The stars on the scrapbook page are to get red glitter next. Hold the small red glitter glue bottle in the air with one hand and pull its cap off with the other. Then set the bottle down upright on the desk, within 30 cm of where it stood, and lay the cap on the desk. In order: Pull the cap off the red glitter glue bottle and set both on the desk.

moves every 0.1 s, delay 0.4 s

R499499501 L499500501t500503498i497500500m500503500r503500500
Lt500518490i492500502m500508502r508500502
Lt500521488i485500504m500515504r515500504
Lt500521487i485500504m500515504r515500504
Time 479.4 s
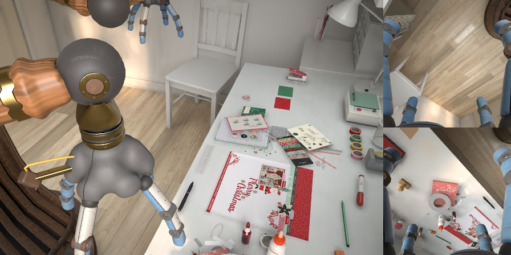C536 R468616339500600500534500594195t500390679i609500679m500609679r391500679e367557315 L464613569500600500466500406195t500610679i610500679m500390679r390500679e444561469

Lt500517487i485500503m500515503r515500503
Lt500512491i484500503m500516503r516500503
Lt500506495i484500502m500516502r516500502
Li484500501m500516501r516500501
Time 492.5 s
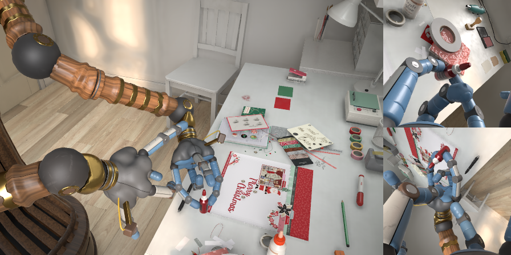C536 R483645390554564554426505567025t500477679i646500657m500522679r354500657e344606324 L503671399519550416510414451096t500642658i519500678m500526613r481500678e404581433

hold
hold
hold
hold
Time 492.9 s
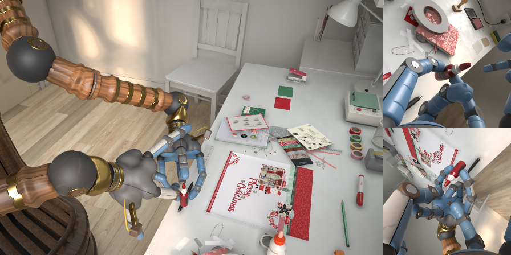C536 R485648392554564554426505567025t500477679i646500657m500522679r354500657e346606325 L493670402509550414504414450096t500642658i519500678m500526613r481500678e402582432

L499499501
hold
L499500500
hold
L499499501
hold
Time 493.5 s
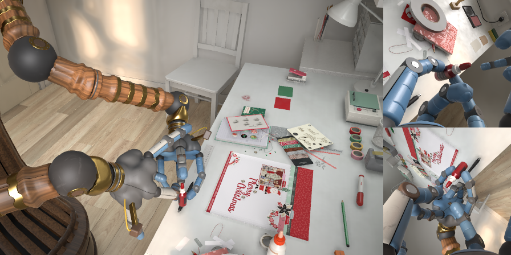C536 R485648392554564554426505567025t500477679i646500657m500522679r354500657e346606325 L493670402508550414504414450096t500642658i519500678m500526613r481500678e403582433

hold
R505507507
R511516513
R514521517
R514521516
R511517513
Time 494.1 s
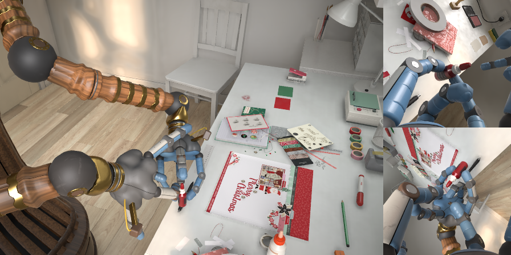C536 R485648392554564554426505568025t500477679i646500657m500522679r354500657e347607326 L493670402508550414504413450096t500642658i519500678m500526613r481500678e402582433

R506511509
R502504505
hold
R499499501
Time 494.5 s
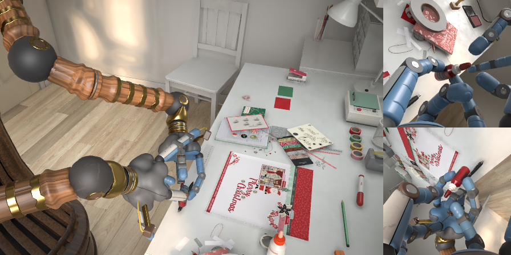C536 R491657398554564555426505567025t500477679i646500657m500522679r354500657e353610332 L493670402508550414505414450096t500642658i519500678m500526613r481500678e402582433

hold
Rt500502500m500497500
Rt500505500m500495500
R499498501m500495500
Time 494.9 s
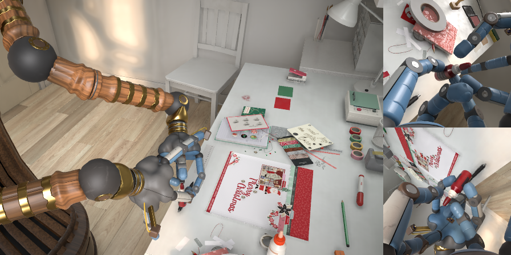C536 R493659400554564554426505567025t500477679i646500657m500522679r354500657e354610333 L493670402508550414504413450096t500642658i519500678m500526613r481500678e402582433

Rt500505500m500495500
Rt500505500m500494500
R499499501m500494500
Rt500505500m500494499
Rt500505500m500494499
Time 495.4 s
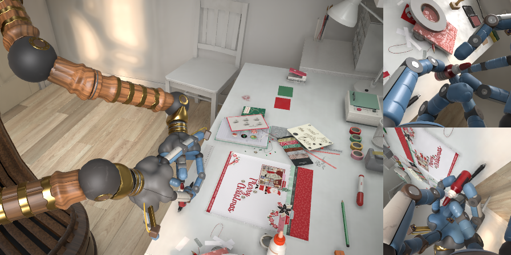C536 R493659400554564554426505567017t500482679i646500657m500518679r354500657e354610333 L493670402508550414505413450096t500642658i519500678m500526613r481500678e402582433

Rt500501500m500498499
Rt500504497i498500502m500491495r502500502
Rt500509493i495500505m500483489r505500505
Rt500514491i492500506m500479486r508500506
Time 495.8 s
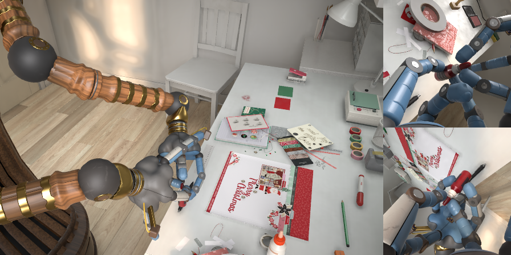C536 R493659399554564554426505567006t500487679i646500657m500513680r354500657e354610333 L493670402508550414505414450096t500642658i519500678m500526613r481500678e402582433

Ri492500506r508500506
Ri492500506r508500506
Ri492500505m500481488r508500505
Ri492500505r508500505
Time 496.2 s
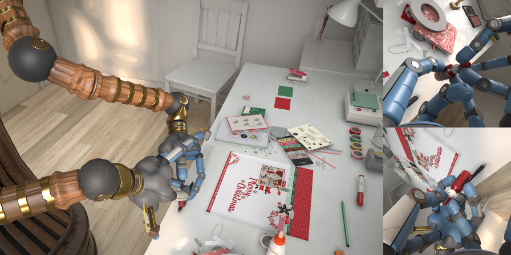C536 R493659399554564554426505567003t500488678i643500660m500511678r357500660e354610333 L493670402507550414505413450096t500642658i519500678m500526613r481500678e402582433

Ri492500505r508500505
Ri492500505r508500505
Ri492500505r508500505
Ri491500505r509500505
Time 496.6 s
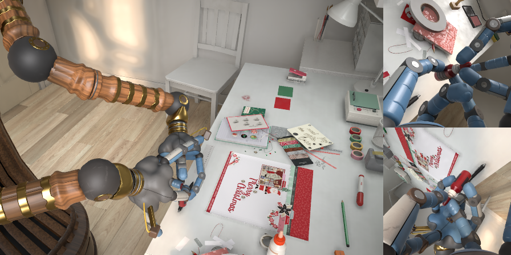C536 R493659399554564554426505567003t500488678i632500668m500510678r368500668e354610333 L493670402507550414504413450096t500642658i519500678m500526613r481500678e402582433

R499497501i491500504r509500504
R499495501
R499493501
R499491501
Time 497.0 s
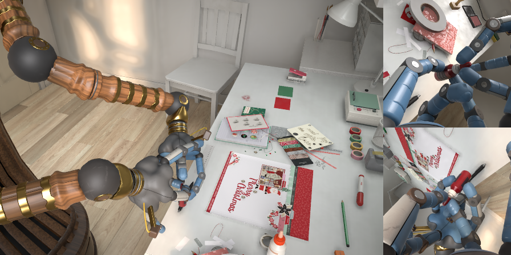C536 R493659399554564554426505567003t500488678i623500673m500510678r377500673e354610333 L493670402507550414504414450096t500642658i519500678m500526613r481500678e402582433

R499490501e504493497
R499491501
R498489500
R497488499
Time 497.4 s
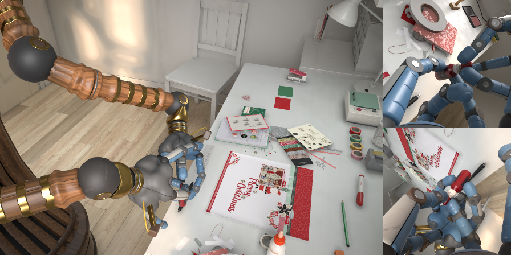C536 R493657399554564554426505567002t500488678i616500677m500510678r384500677e354609332 L493670402508550414504414450096t500642658i519501678m500526613r481501678e402582433

hold
R498498501
hold
R499499501
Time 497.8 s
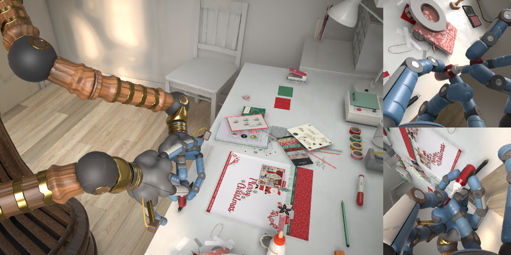C536 R492653399554564554426505568002t500488678i616500677m500510678r384500677e354607330 L493670402507550414505413450096t500642658i519500678m500526613r481500678e402582433

R499498500 L500500502
R494494495 L503503505500499500500
R488492489500503500500 L507506508500496500500
R487495487500509501500 L513506506500491500500
R488501488499515503500 L519504500500486500500
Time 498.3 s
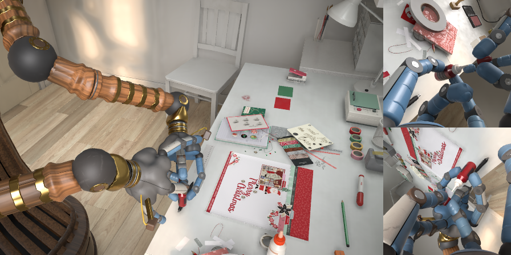C536 R492652399554564554426505567002t500488678i616500677m500510678r384500677e353607330 L493670402507550414505413450096t500642658i519500678m500526613r481500678e403582433

R489507489499517504500 L525503494500484500500
R490513489500518503500 L529502490500483499500
R492520490500518503500 L532502487500483499500
R493523490499518503500 L533503484500482499500
